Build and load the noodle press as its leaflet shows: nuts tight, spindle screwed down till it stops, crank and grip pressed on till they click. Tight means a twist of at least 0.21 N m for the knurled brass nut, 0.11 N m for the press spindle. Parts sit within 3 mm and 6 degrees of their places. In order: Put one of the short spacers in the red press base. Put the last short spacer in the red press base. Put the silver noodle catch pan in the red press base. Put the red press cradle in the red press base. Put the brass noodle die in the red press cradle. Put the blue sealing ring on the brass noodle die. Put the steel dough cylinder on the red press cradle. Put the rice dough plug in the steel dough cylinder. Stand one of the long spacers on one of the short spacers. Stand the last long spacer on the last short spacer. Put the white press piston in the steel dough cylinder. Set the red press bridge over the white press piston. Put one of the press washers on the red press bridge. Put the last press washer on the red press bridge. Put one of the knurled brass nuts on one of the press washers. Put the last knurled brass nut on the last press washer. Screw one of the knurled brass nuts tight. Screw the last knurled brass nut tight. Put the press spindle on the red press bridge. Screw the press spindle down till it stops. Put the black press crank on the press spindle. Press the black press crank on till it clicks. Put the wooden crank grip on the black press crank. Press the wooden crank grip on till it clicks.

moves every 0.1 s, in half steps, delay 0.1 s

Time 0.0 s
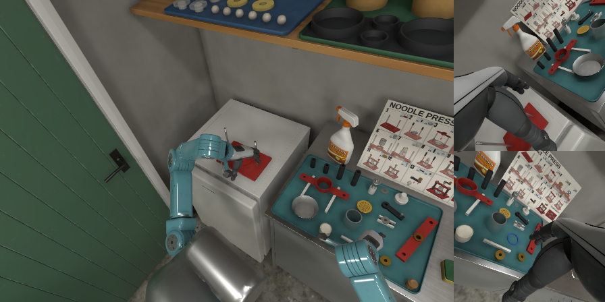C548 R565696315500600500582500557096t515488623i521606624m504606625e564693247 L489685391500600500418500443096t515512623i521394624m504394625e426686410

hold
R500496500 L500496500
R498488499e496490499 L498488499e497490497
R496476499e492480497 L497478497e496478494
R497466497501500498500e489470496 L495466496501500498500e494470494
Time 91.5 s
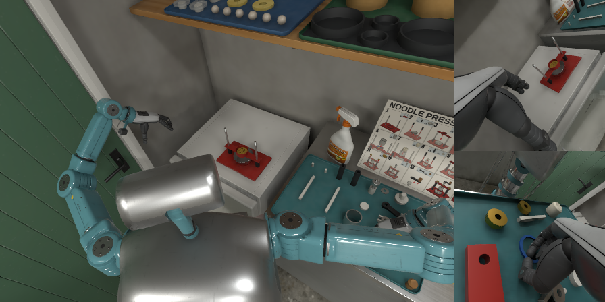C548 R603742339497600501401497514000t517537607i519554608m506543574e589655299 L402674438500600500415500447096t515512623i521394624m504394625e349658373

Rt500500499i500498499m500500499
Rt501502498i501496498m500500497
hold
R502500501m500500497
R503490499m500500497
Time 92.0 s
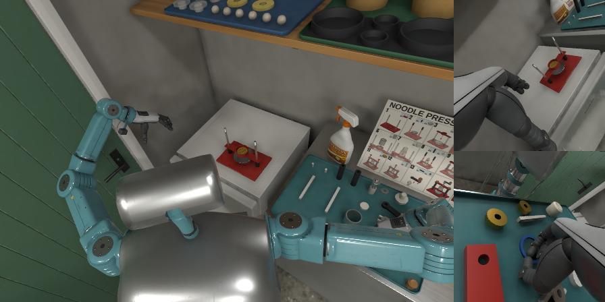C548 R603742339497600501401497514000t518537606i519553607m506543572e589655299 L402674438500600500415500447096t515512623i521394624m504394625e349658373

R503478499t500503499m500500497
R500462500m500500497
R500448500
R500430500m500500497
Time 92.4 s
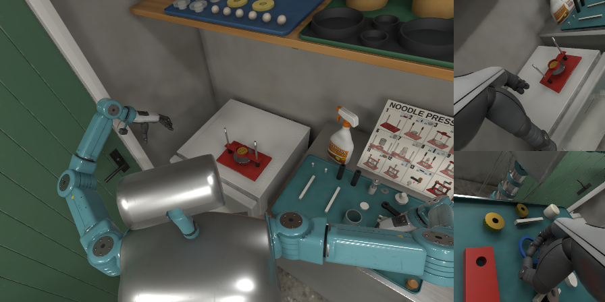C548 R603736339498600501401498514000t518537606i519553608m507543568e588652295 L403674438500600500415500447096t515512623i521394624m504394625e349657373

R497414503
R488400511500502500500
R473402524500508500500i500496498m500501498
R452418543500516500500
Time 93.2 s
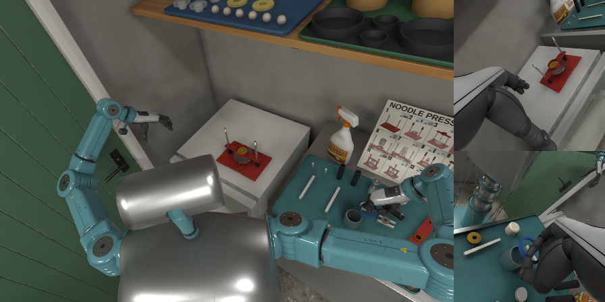C548 R588706354499600500405499530000t518537606i519553608m507544564e584643288 L403674438500600500415500447096t515512623i521394624m504394625e349657373

R416486579502528501500
R415488581502528501500
R415488581502528501500
R415488581501526503500
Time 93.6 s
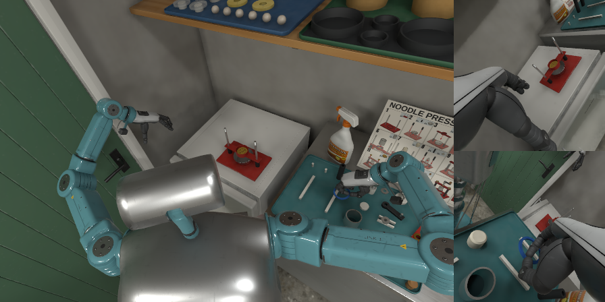C548 R570703370499600501413499548000t518537606i519553608m507544564e586642293 L403674438500600500415500447096t515512623i521394624m504394625e349657373

R413488580502526501500
R413488580502528501500
R415488581504528501500
R415488581504526501500
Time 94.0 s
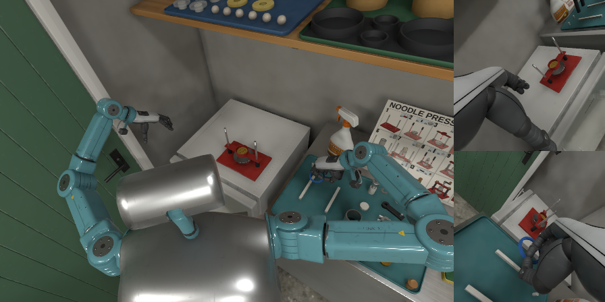C548 R553701387499600501424499564000t518537606i519553608m507544564e589644306 L403674438500600500415500447096t515512623i521394624m504394625e349657373

R415490581502526501500
R413490580502526501500
R415488581502528501500
R415486581502528501500
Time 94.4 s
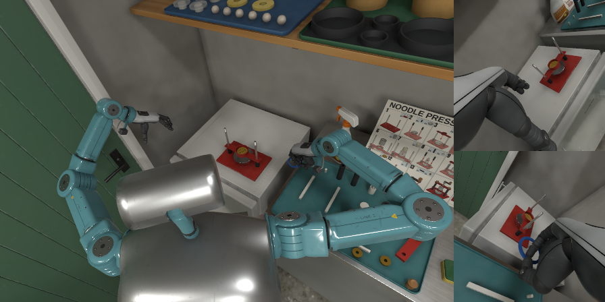C548 R535698403499600501436499577000t518537606i519553608m507544564e591660329 L403674438500600500415500447096t515512623i521394624m504394625e349657373

R415486581502528501500e456584635
R415486581502528501500e438562633
R413486580502528501500
R414488578502528501500
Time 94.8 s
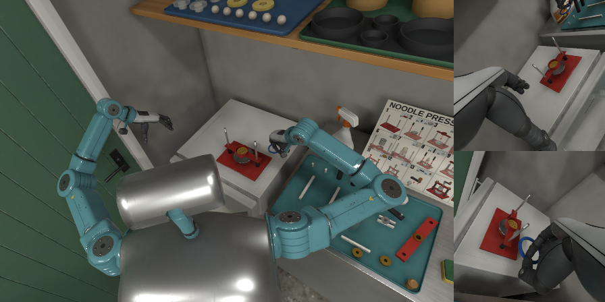C548 R518695420499600502453498588000t518537606i519553608m507544564e579674356 L403674438500600500415500447096t515512623i521394624m504394625e349657373

R414490578501528498500
R415490581501526498500
R417498577501526498500
R423514571501524498500
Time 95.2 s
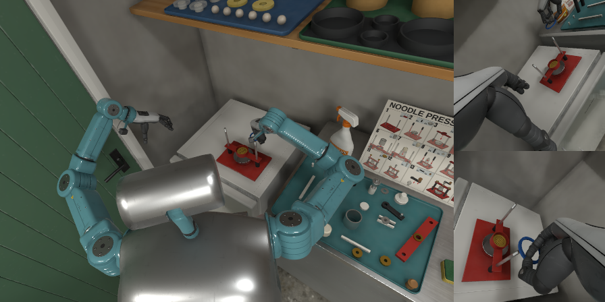C548 R500693436499600502471498596000t518537606i519553608m507544564e559676377 L403674438500600500415500447096t515512623i521394624m504394625e349657373

R435530560503520499500
R452546547503516499500
R468558533502510501500
R478566522500506500500
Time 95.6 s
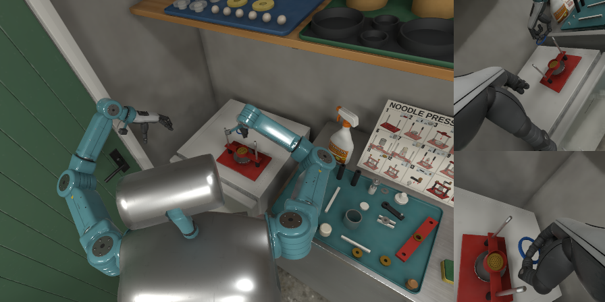C548 R487699448500600502485498599000t518537606i519553608m507544564e546679383 L402674438500600500415500447096t515512623i521394624m504394625e349657373

R487570513501504498500
R494572506e499528491
R497572501e504528489
R500572500e505530487
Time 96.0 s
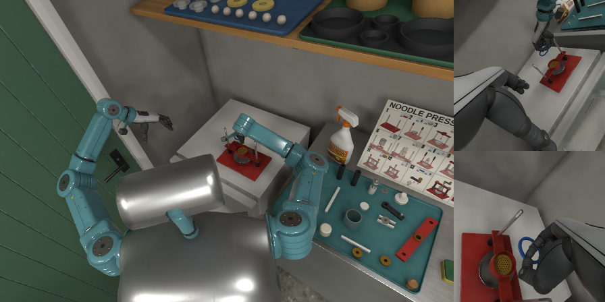C548 R485714450501600502488498599000t518537606i519553608m507544564e545685382 L402674438500600500415500447096t515512623i521394624m504394625e349658373

R500570500e503530486
R502564501
R502554501
R500538500
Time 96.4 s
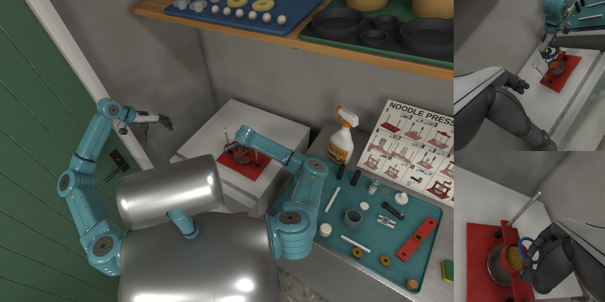C548 R485728451501600502488498599000t518537606i519553608m507544564e545691380 L403674438500600500415500447096t515512623i521394624m504394625e349658373

R498520499
hold
R500502500
hold
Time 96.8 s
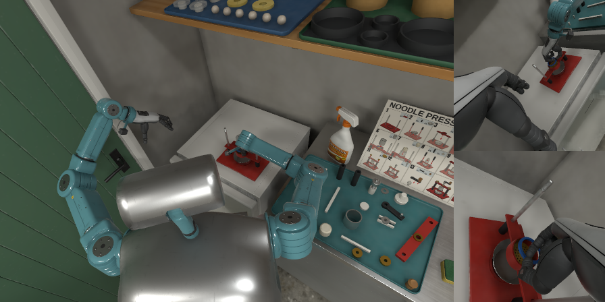C548 R485732451501600503487497599000t518537606i519553608m507544564e545692379 L403674438500600500415500447096t515512623i521394624m504394625e349658373

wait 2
R500500500499500502500
R500500500499500504500
R501502503496502507500
R501502503493502508500t500503499i501496497
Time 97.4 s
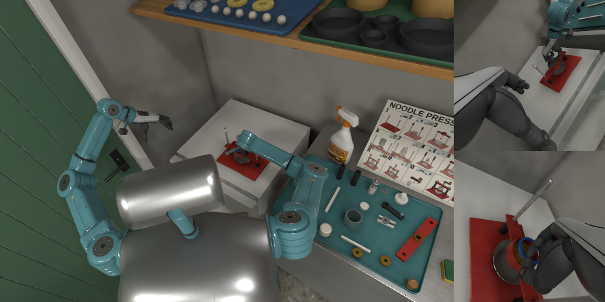C548 R485732451498600501488499599000t518537606i519553608m507544564e545692379 L403674438500600500415500447096t515512623i521394624m504394625e349658373

R499502502494500506500
R499502502494500504500
R499504502497500503500
R499506502
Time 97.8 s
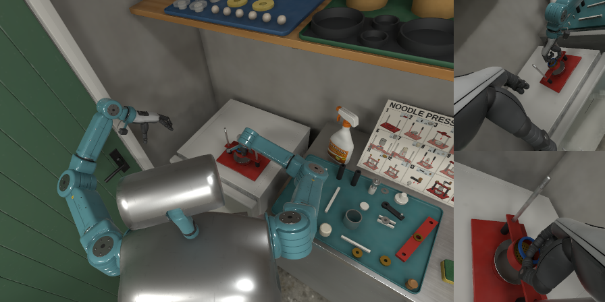C548 R485732451494600497488502599000t518537606i519553608m507544564e545692379 L403674438500600500415500447096t515512623i521394624m504394625e349658373

R500508500
R500508500
R500508500
R500508500
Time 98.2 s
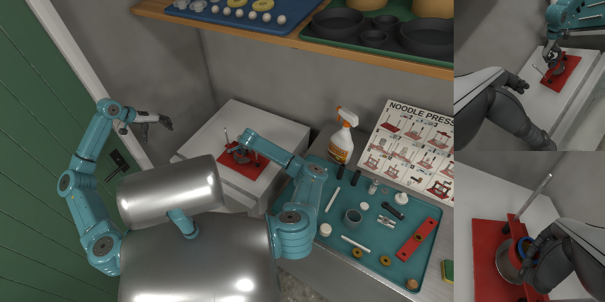C548 R485734451494600497488502599000t518537606i519553608m507544564e544693379 L403674438500600500415500447096t515512623i521394624m504394625e349658373

R500508500
R500508500
R500508500
R500506500
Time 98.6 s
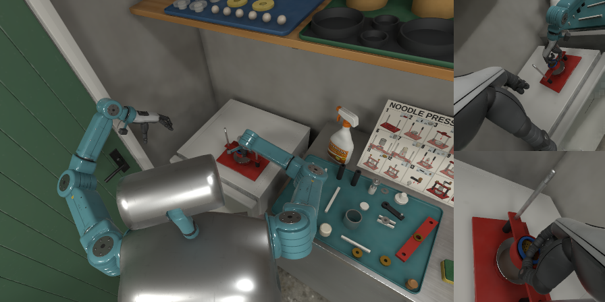C548 R485736451494600497488502599000t518537606i519553608m507544564e544694378 L403674438500600500415500447096t515512623i521394624m504394625e349658373

R500504500
hold
hold
Rt500501500i500497499
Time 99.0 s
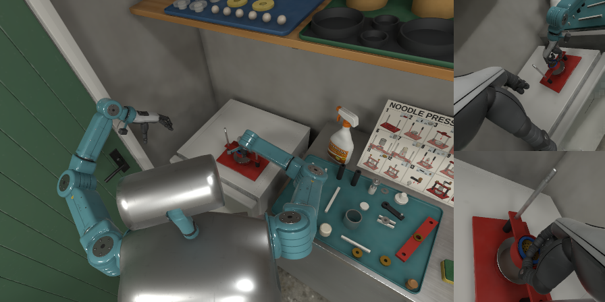C548 R485736451494600497488502599000t518537606i519553608m507544564e544694378 L403674438500600500415500447096t515512623i521394624m504394625e349658373

Rt500501500i500499500
Rt500499500i500501500
Rt500498500i500502500
Rt500497500i500503499
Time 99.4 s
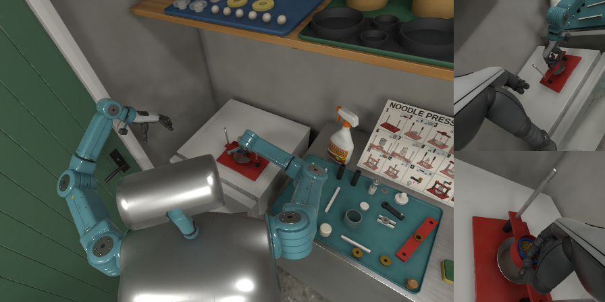C548 R485736451494600497488502599000t517537606i519553608m507544564e544694378 L403674438500600500415500447096t515512623i521394624m504394625e349658373

Rt500496501i500503500
Rt500493501i499507500m500499503
Rt500492501m500500506
Rt500492502m500500506
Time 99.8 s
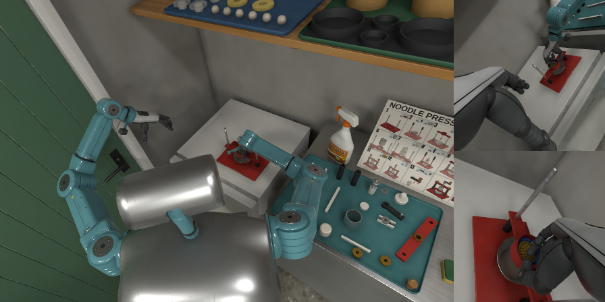C548 R485736451494600497488502599005t517531606i518560608m507544567e544694378 L403674438500600500415500447096t515512623i521394624m504394625e349658373

Rm500500506
R500496500t500501501m500500502
R500490500t500505499m500500502
R500480500m500500502
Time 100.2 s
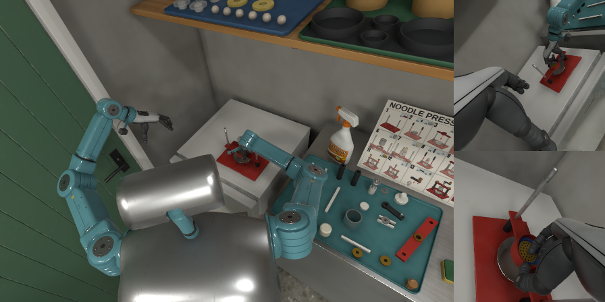C548 R485735451494600497488502599008t518529607i518561608m507544572e544694378 L403674438500600500415500447096t515512623i521394624m504394625e349658373

R500470500
R500468500
R500474500
R500484500
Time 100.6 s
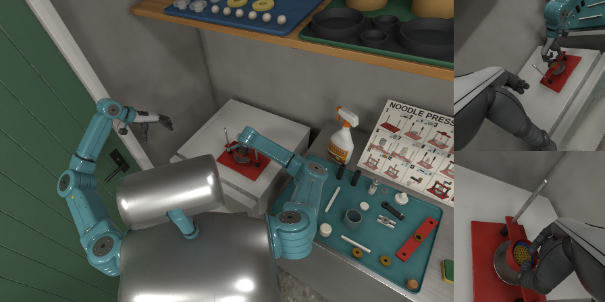C548 R485730451494600497488502599006t518532606i518561608m507544574e545691379 L403674438500600500415500447096t515512623i521394624m504394625e349658373

R500492500
hold
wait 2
Rt500500501i500501501m500500501
Rt501495507i499509510m499501508
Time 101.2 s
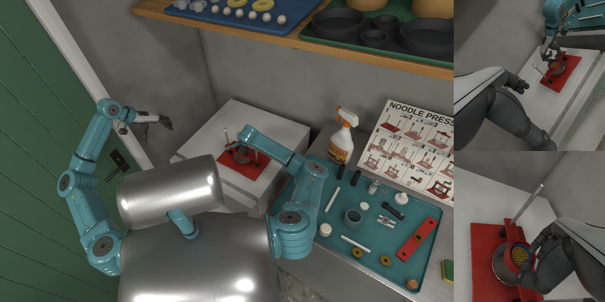C548 R485728451494600497488502599005t517532606i518562608m507544574e545691380 L403674438500600500415500447096t515512623i521394624m504394625e349658373

Rt501479517i499524517m498511532
Rt498464516i502536514m497534546
Rt499466509i504533505m500554539
Rt498476500i506516500m502549519
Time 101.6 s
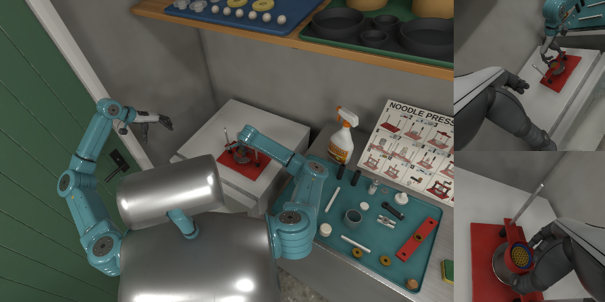C548 R485729451494600497488502599072t517499625i519599626m504574621e545691380 L403674438500600500415500447096t515512623i521394624m504394625e349658373

Rt498489499i505507499m502531504
Rt498495499m501514500
hold
Rt500499500
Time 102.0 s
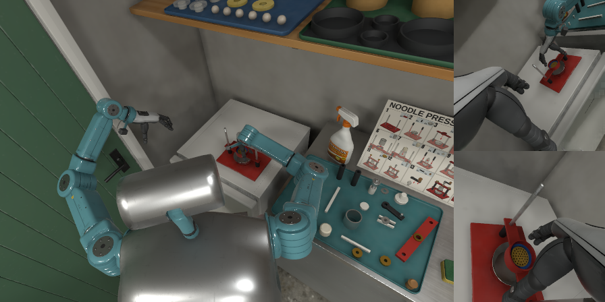C548 R485729451494600497488502599096t515487623i524606624m506606625e545691380 L403674438500600500415500447096t515512623i521394624m504394625e349658373

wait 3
R500492500t500505501i500492501m500495500
R500482500t500510501i500487501m500489500
R500466500t500513501i500487500m500488500
R500450500t500512501i500496500m500488500
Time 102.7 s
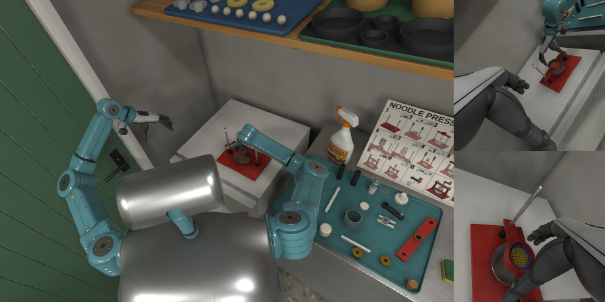C548 R485726451494600497488502599088t515493624i524595626m506599625e545690380 L403674438500600500415500447096t515512623i521394624m504394625e349658373

R502430501i500496500m500495500e504464514
R503416497m500496500e506456515
R517408487500494500500t500497499i500499500m500499500
R534410469500486500500t500498500i500497500m500496500
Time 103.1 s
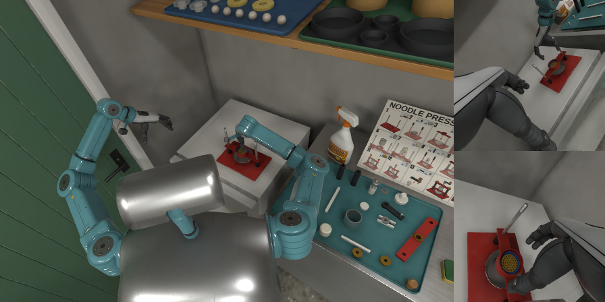C548 R486708450494600498487502599072t515503625i524590625m506590625e547682383 L402674438500600500415500447096t515512623i521394624m504394625e349657373

R555436449500478500500t500499499i500499500m500499500
R571464435499474497500t500501499
R580490428499470497500t500502499i500501500
R583502425500468500500t500501500i500499500m500499500
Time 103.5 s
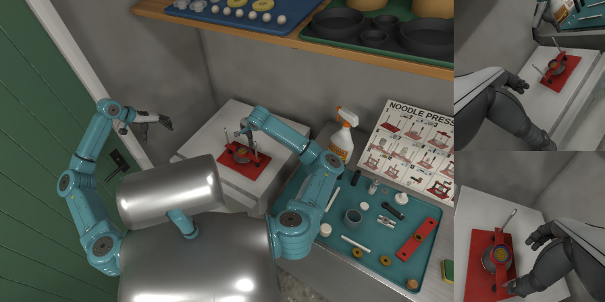C548 R497699439496600497472501596071t515503624i524588625m506589625e562679374 L403674438500600500415500447096t515512623i521394624m504394625e349657373

R583508423500468500500t500501500i500501500m500501500
R581508422501468498500t500501500
R581508424499468497500
R583510425498468499500
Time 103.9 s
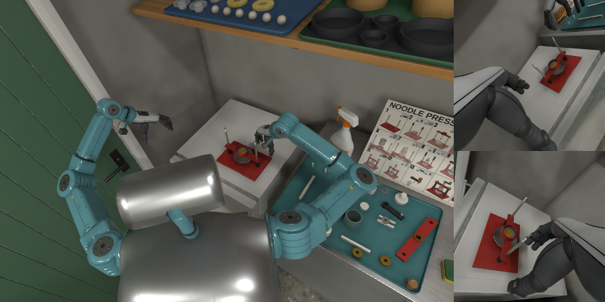C548 R514700423497600498451501587070t515504624i524589625m506589625e579676355 L403674438500600500415500447096t515512623i521394624m504394625e349657373

R583510423498466499500
R583508423500466500500
R583508423500468500500
R583508425500468500500
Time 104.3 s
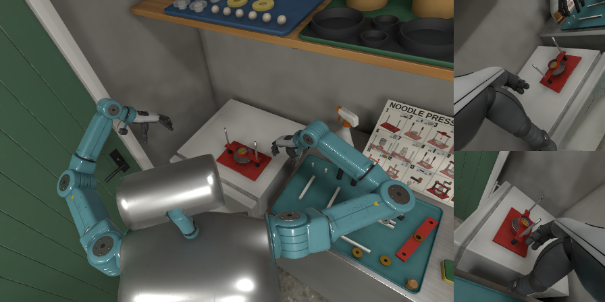C548 R531702408498600498432501573070t515504624i524589625m506590625e590662331 L403674438500600500415500447096t515512623i521394624m504394625e349657373

R583506425500468500500e508406403
R583506425500470500500e496420414
R583506425502470501500
R583510425500468500500
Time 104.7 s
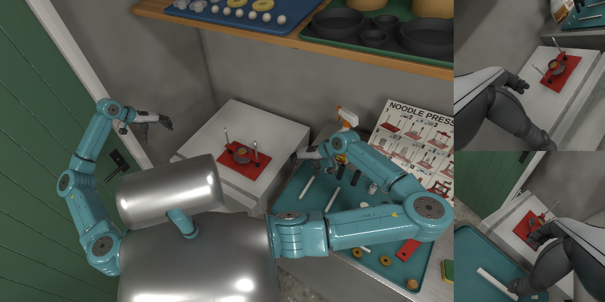C548 R548703392499600498417500556070t515504624i524589625m506590625e590645312 L403674438500600500415500447096t515512623i521394624m504394625e349658373

R585508425500468500500
R585508423500468500500
R583508423501468498500
R583510425501468498500
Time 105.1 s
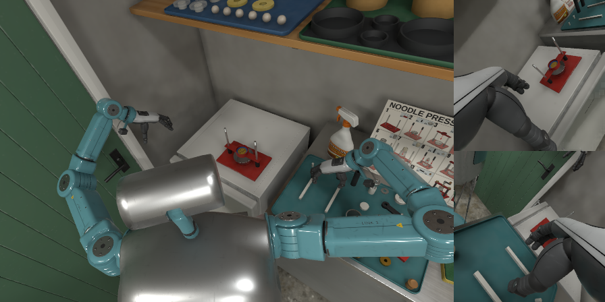C548 R566704376499600500406499535070t515504624i524589625m506590625e588640301 L403674438500600500415500447096t515512623i521394624m504394625e349658373

R574520430498472499500
R564532442498476499500
R543544460499484497500
R524550479499490497500
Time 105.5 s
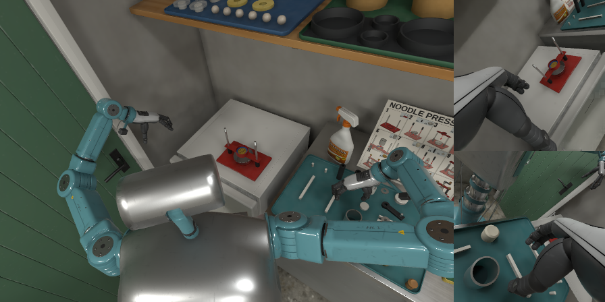C548 R580709363499600501401499517070t515504624i524589625m506590625e587640298 L403674438500600500415500447096t515512623i521394624m504394625e349658373

R509540492
R503526499
R501512498
R500504500
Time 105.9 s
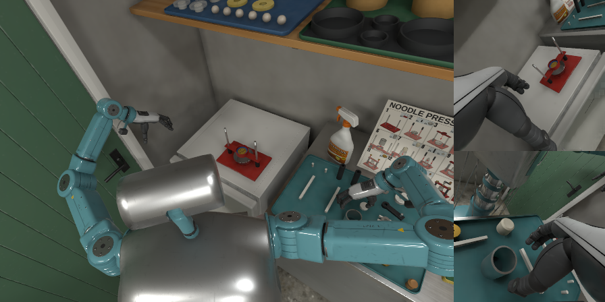C548 R582716361500600500401500514070t515504624i524589625m506590625e588642299 L403674438500600500415500447096t515512623i521394624m504394625e349658373

hold
hold
R499504496
R499506491
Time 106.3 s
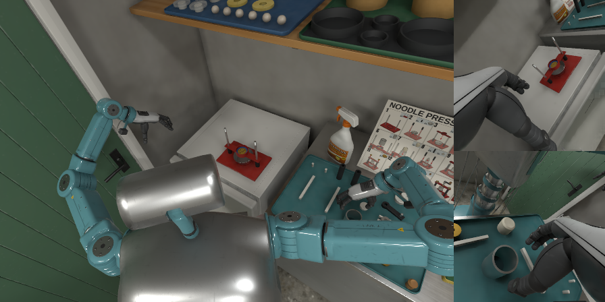C548 R581717361500600500401500514070t515504624i524589625m506590625e588642299 L403674438500600500415500447096t515512623i521394624m504394625e349658373

R497512484
R496518480
R496524480
R498530482
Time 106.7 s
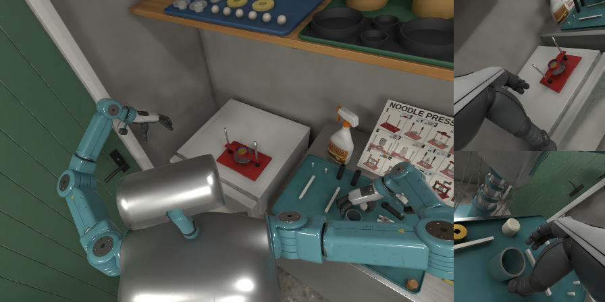C548 R581720357500600500401500514070t515504624i524589625m506590625e587641297 L403674438500600500415500447096t515512623i521394624m504394625e349658373

R499532489
R499530496
R500522500
R500514500
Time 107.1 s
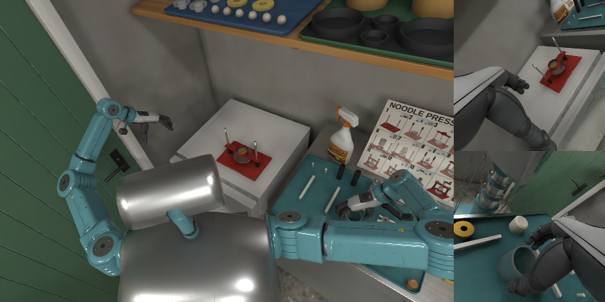C548 R581726356500600500401500514070t515504624i524589625m506590625e588643298 L403674438500600500415500447096t515512623i521394624m504394625e349658373

hold
R500502500
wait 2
Rt500506500i500495500m500495500
hold
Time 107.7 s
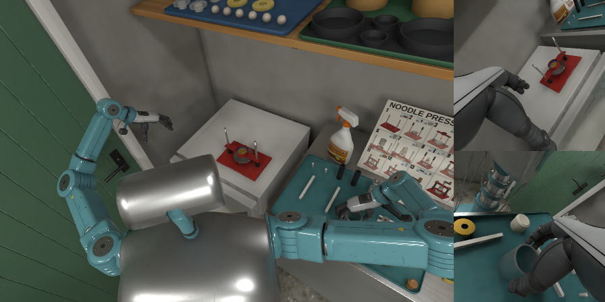C548 R581727356500600500401500514070t515504624i524589625m506590625e588643299 L403674438500600500415500447096t515512623i521394624m504394625e349658373

Ri500495500m500495500
Rt500505500i500495500m500495500
Rt500505500i500495500m501495500
Ri500495500m501495500
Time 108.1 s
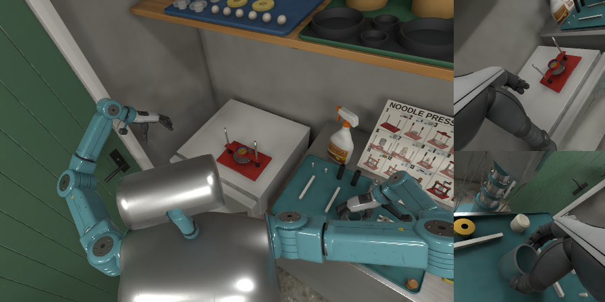C548 R581727356500600500401500514056t515511624i524582625m506583625e588643299 L403674438500600500415500447096t515512623i521394624m504394625e349658373

Rt500504500i500495500m500495500
Rt500499500i500495500m500495500
Ri500499500m500495500
Rt500506499i500498499m500498499
Rt501515498i500495499m500496498
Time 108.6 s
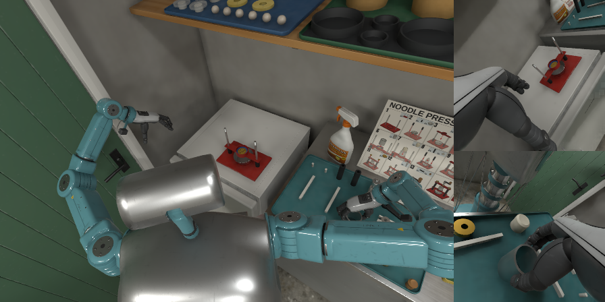C548 R581727356500600500401500514050t515512624i524577625m507577626e588643299 L402674438500600500415500447096t515512623i521394624m504394625e349658373

Rt501521497i499492499m500493498
R500496500
R498488499t501519497i499490499m500490498
R497478501
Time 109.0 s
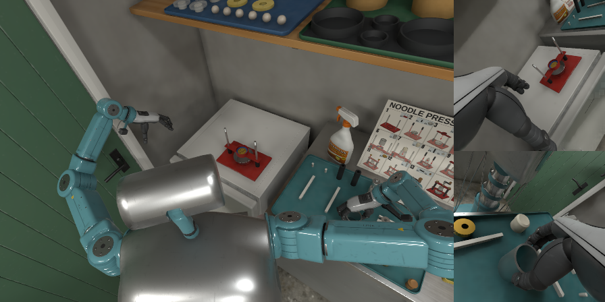C548 R581726356500600500401500514047t515516624i524578625m507578625e588643298 L403674438500600500415500447096t515512623i521394624m504394625e349658373

R494466504500502500500
R483458518500506500500
R467456535500510500500
R448460552500516500500
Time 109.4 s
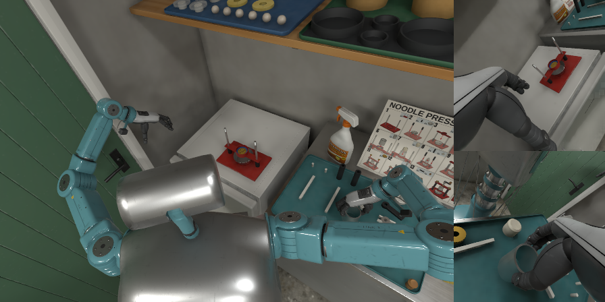C548 R577719359500600500402500518046t515515624i524577625m507577625e587641297 L403674438500600500415500447096t515512623i521394624m504394625e349657373

R435464567500520500500
R427466577500522500500
R424466580499524502500
R425466578501524503500
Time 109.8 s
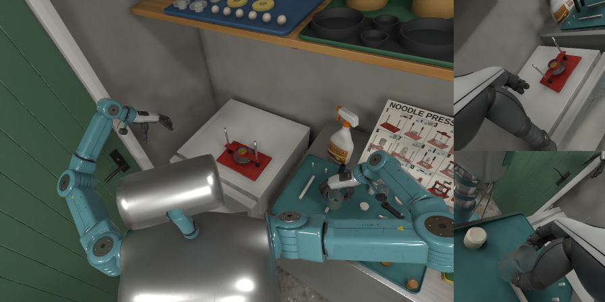C548 R563712375501600499406501533046t515515624i524577625m507577625e588642303 L403674438500600500415500447096t515512623i521394624m504394625e349657373

R425466578502524501500
R425466578502524501500
R424466580500524500500
R424466580500524500500
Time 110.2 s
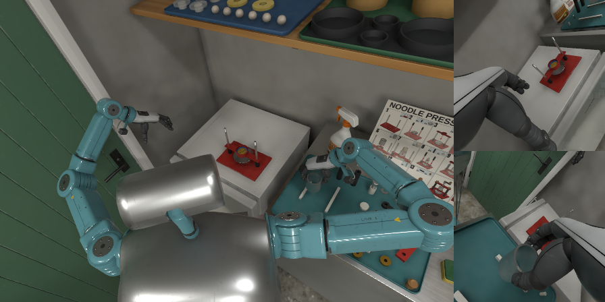C548 R547705391501600499413501548046t515515624i524577625m507577625e591648315 L403674438500600500415500447096t515512623i521394624m504394625e349657373

R424466580502524501500
R425466578502524501500
R425466578502524501500
R422466579502524501500
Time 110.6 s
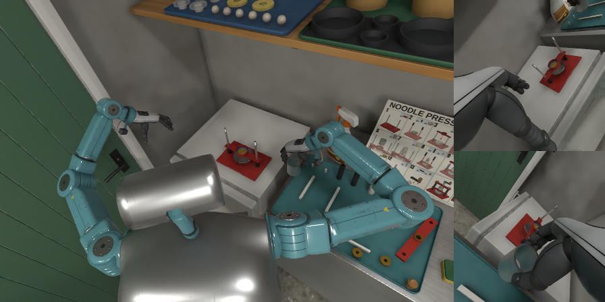C548 R532698407501600499422501563046t515515624i524577625m507577625e589666336 L403674438500600500415500447096t515512623i521394624m504394625e349657373

R422466579502524501500
R423466577500524500500
R425466578500524500500
R425466578502524501500t502519497
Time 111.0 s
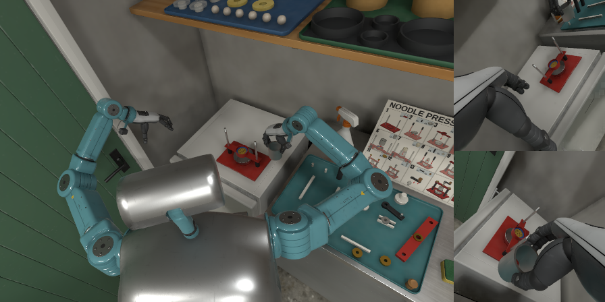C548 R516691424500600499434501575046t515515624i524577625m507577625e576674360 L403674438500600500415500447096t515512623i521394624m504394625e349657373

R425466578502524501500
R425468578500524500500e422478581
R425470578500524500500
R426478576503522499500
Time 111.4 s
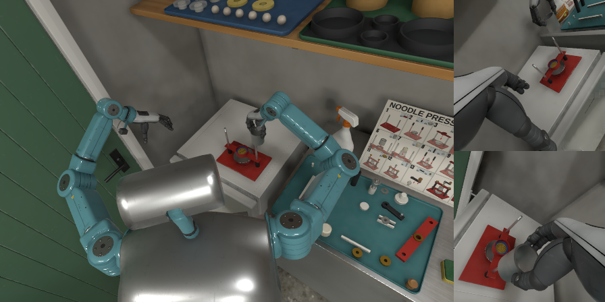C548 R500684441500600499448501585046t515515624i524577625m507577625e559671378 L403674438500600500415500447096t515512623i521394624m504394625e349657373

R429494573503522499500
R441514562502520501500
R456536548502514501500
R471552535502510501500
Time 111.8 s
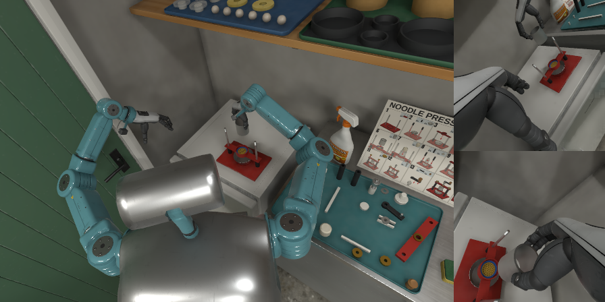C548 R486688454500600499461501592046t515515624i524577625m507577625e544669387 L402674438500600500415500447096t515512623i521394624m504394625e349657373

R482562521
R490568511500504500500
R496570505
R499570502
